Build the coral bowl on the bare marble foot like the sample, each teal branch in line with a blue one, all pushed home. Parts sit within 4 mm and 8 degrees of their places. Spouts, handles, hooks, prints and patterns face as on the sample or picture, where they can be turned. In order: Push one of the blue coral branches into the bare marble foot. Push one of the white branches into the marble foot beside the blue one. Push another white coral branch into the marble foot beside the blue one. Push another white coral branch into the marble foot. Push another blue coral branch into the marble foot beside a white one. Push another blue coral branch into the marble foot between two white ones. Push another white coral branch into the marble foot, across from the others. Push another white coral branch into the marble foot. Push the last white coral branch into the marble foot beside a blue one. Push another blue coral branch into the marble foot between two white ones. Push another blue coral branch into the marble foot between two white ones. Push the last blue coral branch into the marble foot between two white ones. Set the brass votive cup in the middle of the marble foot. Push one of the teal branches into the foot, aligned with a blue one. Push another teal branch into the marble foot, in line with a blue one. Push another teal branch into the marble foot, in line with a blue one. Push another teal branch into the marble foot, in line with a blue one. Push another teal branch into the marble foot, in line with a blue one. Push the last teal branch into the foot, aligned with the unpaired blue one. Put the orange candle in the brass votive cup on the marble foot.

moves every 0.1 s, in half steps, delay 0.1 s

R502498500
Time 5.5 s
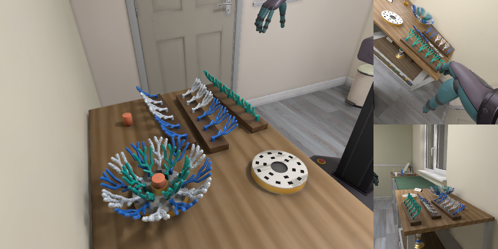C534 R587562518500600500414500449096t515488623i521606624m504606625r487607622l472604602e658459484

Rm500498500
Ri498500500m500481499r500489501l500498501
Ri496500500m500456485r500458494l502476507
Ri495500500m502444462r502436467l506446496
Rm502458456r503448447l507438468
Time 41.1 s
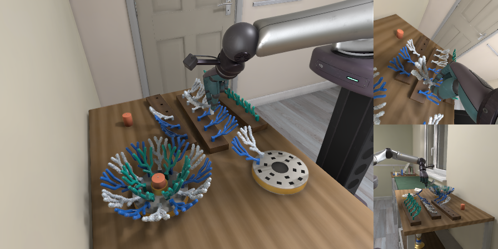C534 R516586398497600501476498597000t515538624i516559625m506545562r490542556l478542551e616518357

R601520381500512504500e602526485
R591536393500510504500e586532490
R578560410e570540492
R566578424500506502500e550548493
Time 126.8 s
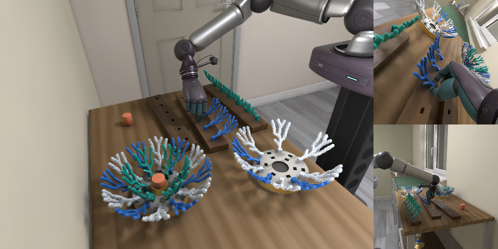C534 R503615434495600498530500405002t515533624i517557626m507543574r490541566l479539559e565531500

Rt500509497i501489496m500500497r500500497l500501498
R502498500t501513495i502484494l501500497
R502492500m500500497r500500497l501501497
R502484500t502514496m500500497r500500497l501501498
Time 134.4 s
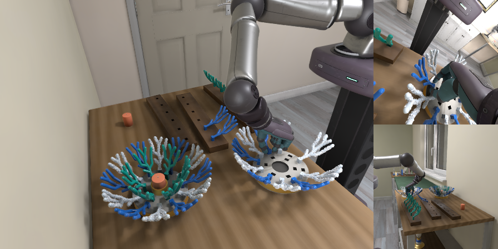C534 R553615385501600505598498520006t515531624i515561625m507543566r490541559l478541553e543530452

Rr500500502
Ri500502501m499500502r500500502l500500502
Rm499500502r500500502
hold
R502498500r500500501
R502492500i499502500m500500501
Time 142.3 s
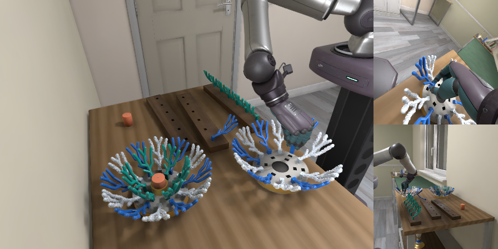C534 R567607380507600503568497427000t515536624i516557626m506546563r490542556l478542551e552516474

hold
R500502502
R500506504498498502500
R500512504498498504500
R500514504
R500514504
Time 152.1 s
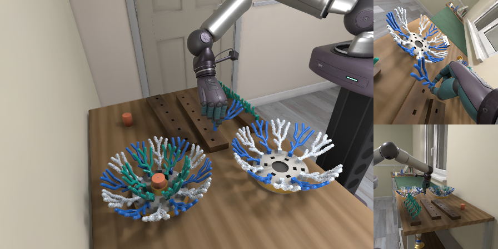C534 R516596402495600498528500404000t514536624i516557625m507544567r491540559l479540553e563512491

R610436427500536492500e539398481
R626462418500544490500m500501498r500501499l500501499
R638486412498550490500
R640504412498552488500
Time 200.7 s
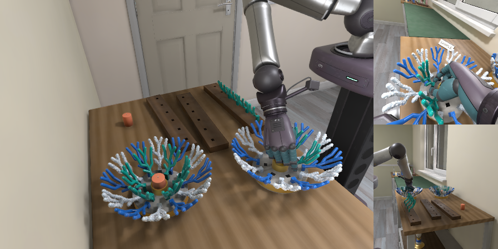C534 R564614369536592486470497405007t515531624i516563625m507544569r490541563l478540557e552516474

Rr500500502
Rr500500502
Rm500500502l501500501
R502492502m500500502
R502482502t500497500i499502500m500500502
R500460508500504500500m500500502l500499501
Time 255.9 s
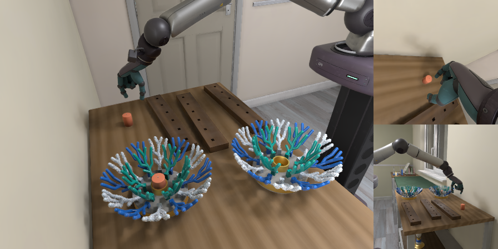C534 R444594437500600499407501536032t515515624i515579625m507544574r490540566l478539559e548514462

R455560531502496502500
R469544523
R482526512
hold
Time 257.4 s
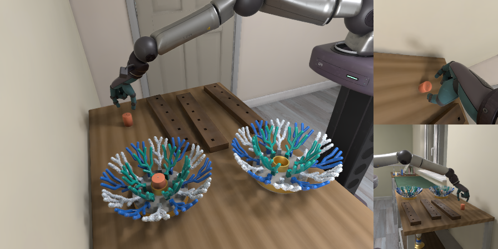C534 R436604442500600500406500534032t515515624i515579625m507544574r490540566l478539559e545525460

R502504498
R502512498
R500526496
R500538496500500498500
R500544496
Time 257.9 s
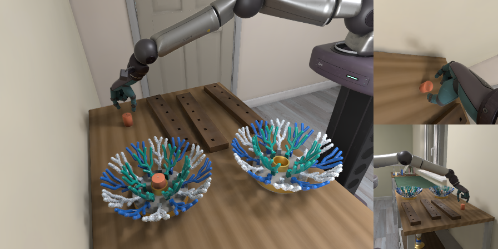C534 R436608442500600500406500534032t515515624i515579625m507544574r490540566l478539559e544528459

R500544496t500506500i500495500
R502536496
R502524498t500506500i500495500
R502514500t500504500i500495500
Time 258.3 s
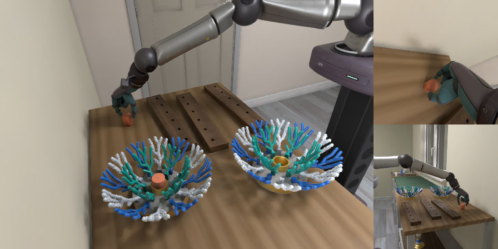C534 R436614441501600500406501534024t515520624i515574625m507544574r490540566l478539559e544533457

Rt500504500i500495500
Rt500504500i500495500
Rt500504500i500495500
Rt500501500i500499500
Rt500506499i500494499m500500499r500500499
Rt500511497i501489497m500500497r500500497l501500497
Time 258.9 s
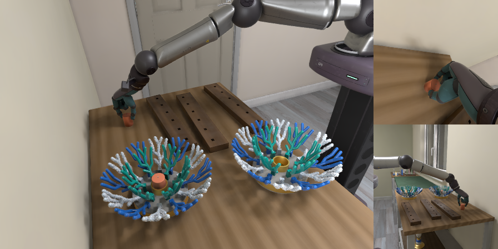C534 R436615442500600500406501534018t515524625i515570626m507544574r490540566l478539559e544533457

R504492500t501514496i502486496
R504484498m500500497r500500497
R508468496500498502500t501515496i502485496m500500497r500500497l501501497
R516454492500496502500t501515497m500500497r500500497
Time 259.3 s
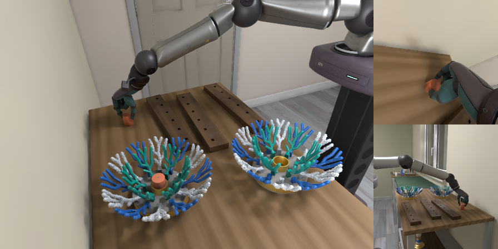C534 R436614441501600500406501534016t515525624i516568625m507544571r490540563l479539557e544532457

R535436481500490500500m500500497r500500497
R557424468500484500500m500500497r500500497l500500498
R583412454500476500500
R602406441500470500500m500500497r500501498l500500498
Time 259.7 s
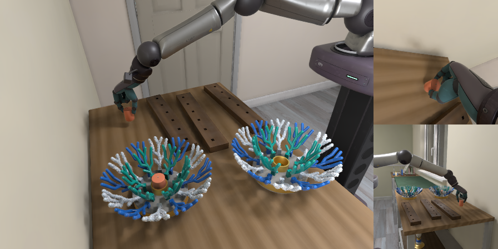C534 R441605438500600500404500529016t515525624i515568625m507544567r491540559l479540553e547518463

R618404433500466498500
R626404428500462498500m500500497r499501499l500501499
R632410424500458498500
R636420422500454500500m500501498r499501499l500501499
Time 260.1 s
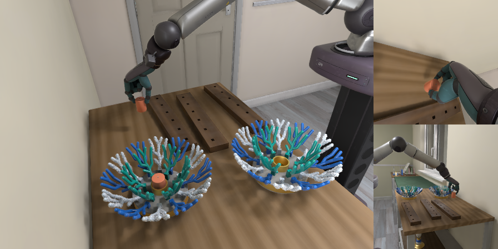C534 R458590428500600500401500511016t515525624i515568625m507544564r490541557l479540552e557498470

R640438418500446498500
R644456416500438498500
R648474412500432498500r500502499l500501499
R652486412498430500500
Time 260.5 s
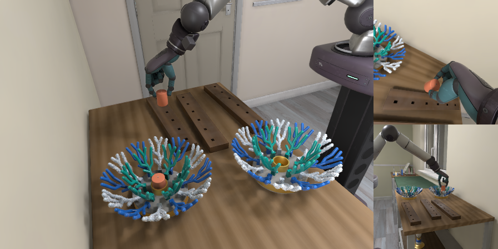C534 R480581416500600501402500482017t515525624i515568625m507545563r490541557l478541551e567487475

R654494410498430500500
R656498410498434498500
R656498408500438498500
R654498408500440498500
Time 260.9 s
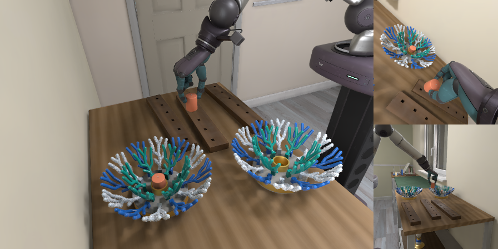C534 R503580402500600500414500448017t515525624i515568625m507545563r490543556l478542550e573483479

R654498408498442500500
R654498410498444500500
R654498410498444500500
R652500412500446500500e491494476
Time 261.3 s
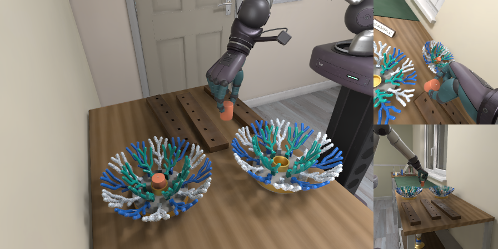C534 R527579388500600500434500425017t515525624i515568625m507545563r490543556l478542550e574481479

R644510418500448498500e481498467
R628524426500454498500e473500455
R602546443498464498500e463508447
R577568458498474500500e449526449
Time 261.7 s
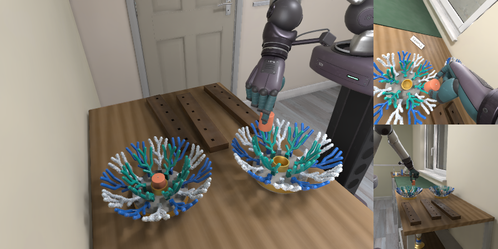C534 R548582375500600501457500410017t515525624i515568625m507545563r490543556l478542550e571481472

R549584475498484500500e437556466
R528590487e430582486
R512578496e438586500
R506558500500498500500e454572505
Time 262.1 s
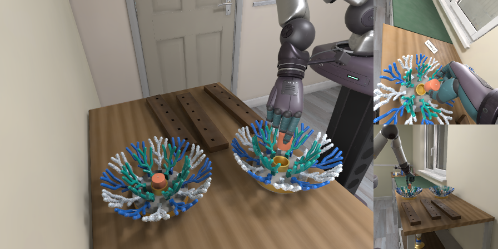C534 R556594370500600500465500406017t515525624i515568625m507545563r490543556l478542550e561491468

R504534500
hold
hold
hold
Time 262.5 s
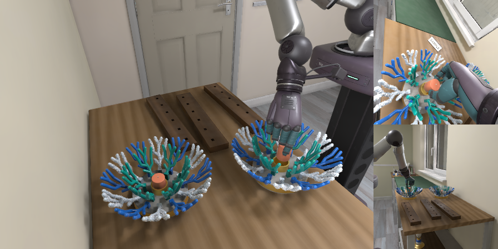C534 R556600370500600500466500406017t515525624i515568625m507545563r490543556l478542550e558497469

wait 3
R500500502
R498500504
hold
hold
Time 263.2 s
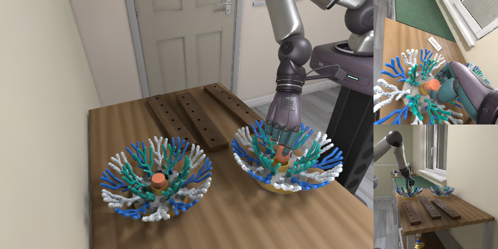C534 R556600371500600500466500406017t515525624i515568625m507545563r490543556l478542550e558497469

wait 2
R502502500
R502506502
R502512502
R502516502
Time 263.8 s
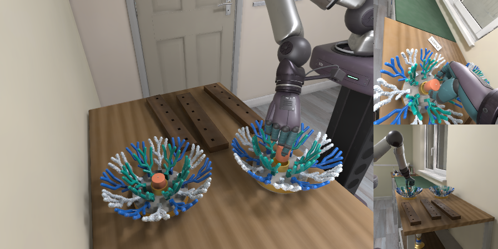C534 R556601371500600500466500406017t515525624i515568625m507545563r490543556l478542550e557498469

R502520502
R502522502
R502524502
R502526502
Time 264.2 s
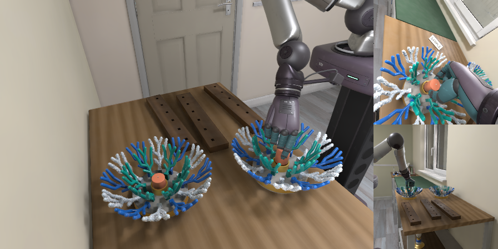C534 R556604371500600500466500406017t515525624i515568625m507545563r490543556l478542550e555502470

R502526500
R502522500
R502516500
R500510502
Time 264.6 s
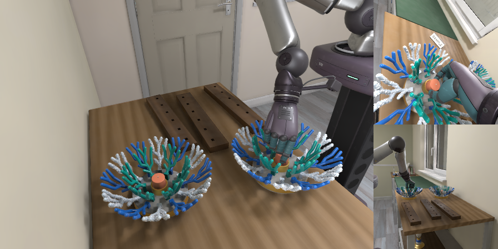C534 R556608371500600500466500406017t515525624i515568625m507545563r490543556l478542550e553506470

hold
hold
hold
hold
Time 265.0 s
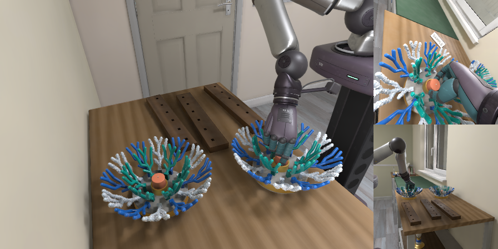C534 R556609371500600500466500406017t515525624i515568625m507545563r490543556l478542550e553507470

R502500500t501512498i501490498
Rt500504499i500496499
Rt500499500i500501500
Rt500496500i500503500
Rt500495500i500505500
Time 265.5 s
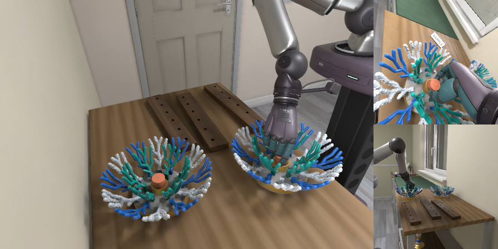C534 R556609371500600500466500406020t515523624i515570625m507545563r490543556l478542550e553507470

Rt500493500i500506500m500499505r500498504l500498504
Rt500496500i500504500m500499506r500499503l500499503
Rm500500506r500498507l501498506
Rm500500506r500500504l501499502
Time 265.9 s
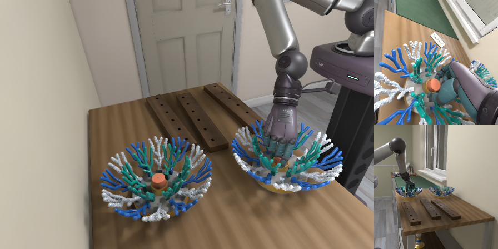C534 R556609371500600500466500406027t515518624i515575625m507544568r490541560l478540554e553507470

Rm500500505r500500504l500500502
Rm499499504r500500502l500500502
Rr500500502
Rm500500501r500500502
Rm500500501r500500502l500500502
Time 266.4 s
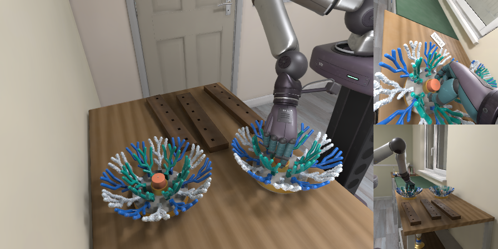C534 R556609371500600500466500406027t515518624i515576625m506543574r490541565l478540559e553507470

Rr500499501
R502498502r500499501l501500501
R502490502e504496500
R502480502e508480502
R502458502e520452497
R502436500e536420489
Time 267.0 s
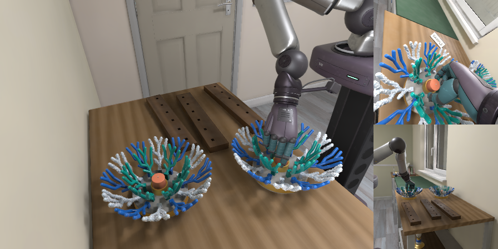C534 R556608371500600500466500406027t515518624i515576625m506543574r490540566l479540559e554505470

R502404500e563376480
R502382500e595344469
R500368500e602362491
R502368500e585414526
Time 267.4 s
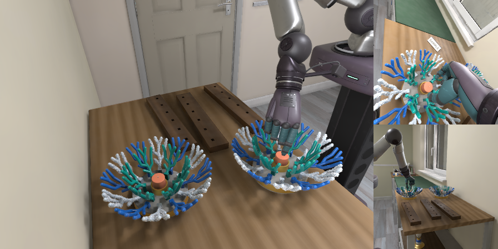C534 R556593371500600500466500406027t515518624i515576625m506543574r490540566l479540559e566484467

R504388500e555464544
R504416502e531492545
R504448502e515502530
Re506504516
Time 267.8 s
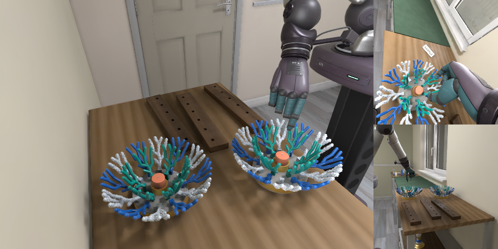C534 R556577371499600500466500406027t515518624i515576625m506543574r490540566l479540559e573479474

hold
hold
hold
hold
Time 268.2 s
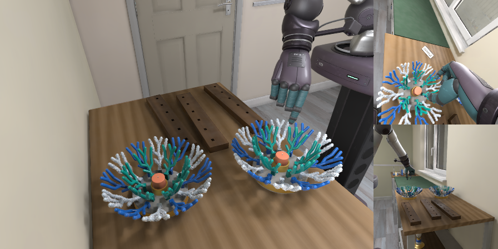C534 R556575371500600500466500406027t515518624i515576625m506543574r490540566l479540559e573480474

hold
hold
hold
hold
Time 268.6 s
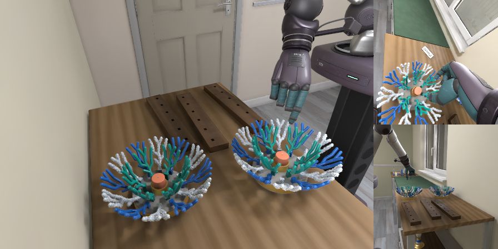C534 R556575371500600500466500406027t515518624i515576625m506543574r490540566l479540559e573480474

hold
hold
hold
hold
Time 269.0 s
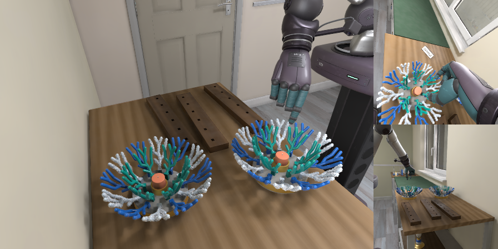C534 R556575371500600500466500406027t515518624i515576625m506543574r490540566l479540559e573480474

done
